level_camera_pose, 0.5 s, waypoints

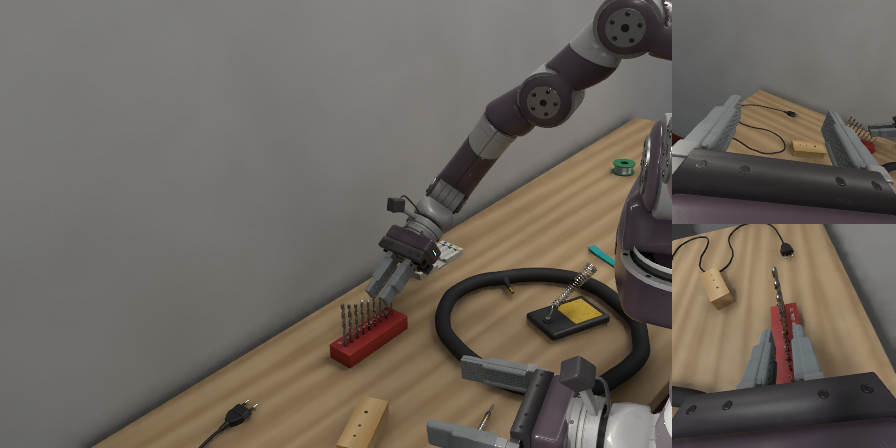R 32 706 1084, -60 54 -59, -70 -1 71, 22. L 96 545 616, -88 7 47, 47 -7 88, 94. Camera 796, -3 46 89, 100 7 0
R508677521440554441430499571022 L524636404412507547547493588094

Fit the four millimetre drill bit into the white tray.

R508677520440554441430499571000
